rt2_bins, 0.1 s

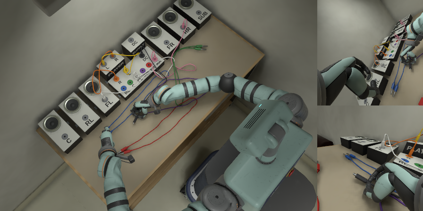R 599 137 7, -18 58 -79, 96 29 0, 0, tips 14 32 91, 16 45 92, 5 37 53. L 557 315 231, 23 -12 -97, -84 47 -26, 12, tips 14 -22 90, 14 -57 91, 6 -37 62. Base. Camera 216 390 1421, 23 -24 -94, -73 -68 0

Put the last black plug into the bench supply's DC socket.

0 126 123 135 122 126 130 255 128 128 128 128 128 128 128 128 128 128 128 128 128 128 128 216 128 128 128 128 128 128 128 128 128 128 128 128
